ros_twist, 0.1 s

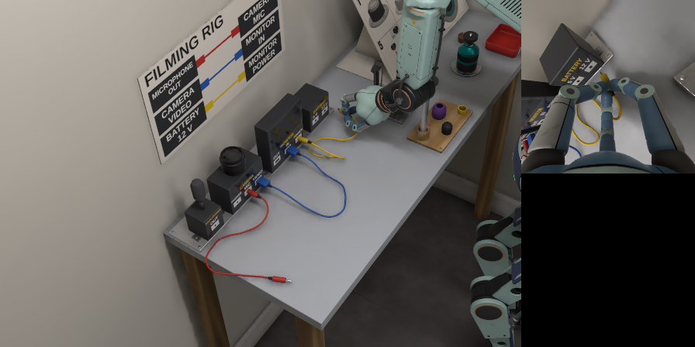R 473 -62 54, 63 -37 -68, -73 3 -68, 5, tips 0 -9 144, 10 3 145, -11 4 145. Base. Camera 233 1287 1309, 24 -64 -73, -96 -25 -9

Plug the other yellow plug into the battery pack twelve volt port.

twist: {linear: {x: 0.054, y: 0.020, z: -0.028}, angular: {x: 0.01, y: 0.07, z: 0.45}}
gripper: {position: 0.000}
thumb: {thumb_x: 0.000, thumb_y: 0.000, thumb_z: 0.000}
index: {index_x: 0.000, index_y: 0.000, index_z: 0.000}
middle: {middle_x: 0.000, middle_y: 0.000, middle_z: 0.000}
cmd_vel: {linear: {x: 0.000, y: 0.000}, angular: {z: 0.00}}
